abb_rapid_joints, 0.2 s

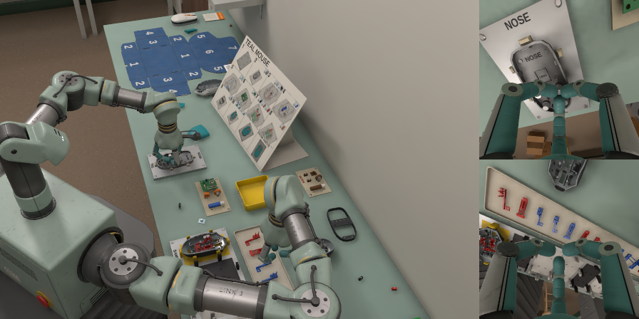R joints 99 75 -92 123 -123 114 -39, 374 -378 134, 1 0 -100, -65 -76 -1, 13, tips 0 -14 132, 12 7 132, -13 7 133. L joints 93 24 -107 81 -111 88 -86, 564 133 29, 0 0 -100, -45 -89 0, 5, tips 0 11 133, 10 -5 133, -9 -5 133. Torso joints 310. Base. Camera -284 -684 1175, 60 39 -70, 55 -83 1
T_ROB_R: MoveAbsJ [98.7,75.5,-92.4,123.1,-122.9,114.2,-39.5], vmax, fine, tool0;
T_ROB_R: g_MoveTo 12.6;
T_ROB_R: Set_thumb [0.0,-14.2,132.0];
T_ROB_R: Set_index [12.4,6.8,132.1];
T_ROB_R: Set_middle [-12.8,7.0,132.5];
T_ROB_L: MoveAbsJ [92.6,24.3,-107.5,81.5,-110.9,87.9,-86.4], vmax, fine, tool0;
T_ROB_L: g_MoveTo 5.3;
T_ROB_L: Set_thumb [0.0,11.0,132.5];
T_ROB_L: Set_index [9.5,-5.2,132.5];
T_ROB_L: Set_middle [-8.9,-4.7,132.6];
Set_torso [310.2];
Set_base [0.0,0.0,0.0];

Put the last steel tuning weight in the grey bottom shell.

T_ROB_R: g_MoveTo 12.9;
T_ROB_R: Set_thumb [0.0,-13.7,132.1];
T_ROB_R: Set_index [12.5,6.3,132.2];
T_ROB_R: Set_middle [-12.3,6.9,132.5];
T_ROB_L: MoveAbsJ [92.2,24.2,-107.5,81.4,-111.1,87.5,-86.2], vmax, fine, tool0;
T_ROB_L: g_MoveTo 0.0;
T_ROB_L: Set_thumb [0.0,8.0,130.1];
T_ROB_L: Set_index [6.2,-2.6,130.3];
T_ROB_L: Set_middle [-5.0,-2.3,129.9];
Set_base [0.0,0.1,0.0];
